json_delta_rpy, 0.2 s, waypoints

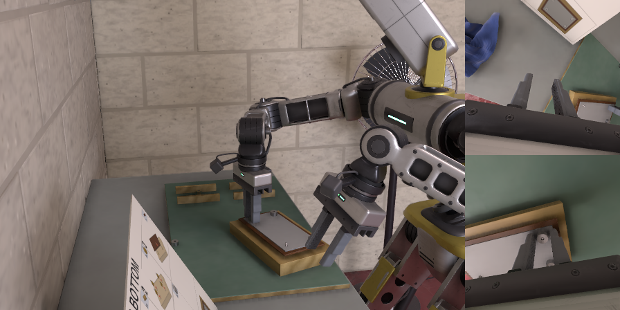R 420 -97 66, 0 0 -100, 21 -98 0, 25. L 404 281 165, 39 -17 -90, 23 -93 28, 33. Base. Camera 718 1004 585, -21 -93 -31, -97 23 -2

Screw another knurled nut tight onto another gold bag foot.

{"right": {"position": {"x": 0.1, "y": 0.0, "z": 0.0}, "rotation": {"roll": 0.0, "pitch": 0.0, "yaw": 27.5}}, "left": {"position": {"x": -0.1, "y": -0.2, "z": 0.2}}}
